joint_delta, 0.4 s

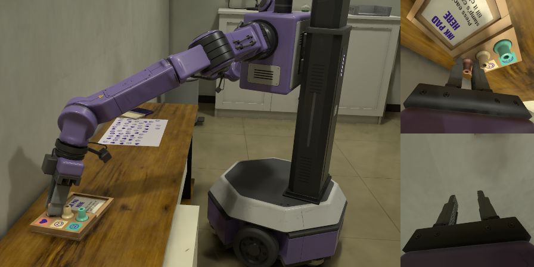R joints 124 51 3 120 -88 77 -38, 533 -257 144, 89 45 0, -45 89 0, 44. L joints 62 98 85 56 -57 -53 27, 289 842 37, 18 29 -94, -84 54 0, 22. Torso joints 375. Base. Camera -344 1401 502, 42 -84 -34, -89 -45 3

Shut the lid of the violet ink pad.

L507564564658405443602500 B500500500
